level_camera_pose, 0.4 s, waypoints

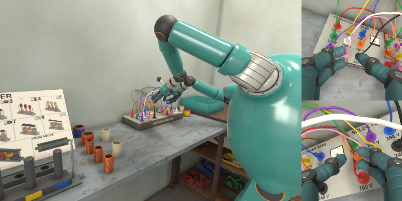R 128 258 1228, -54 68 49, 82 30 49, 17, tips 0 -17 146, 12 17 147, -12 16 147. L 46 209 1029, -46 67 58, 61 -24 76, 18, tips 0 18 146, 12 -17 146, -12 -17 147. Base. Camera 411, 1 21 98, 100 -5 0
R532564557446568549582530549017t500500500i500500500m500500500 L511552507454567558561476576018t500500500i500500500m500500500 B500500500

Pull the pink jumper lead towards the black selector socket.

R523572564446568549581529550017 L511552507454567558561475576018
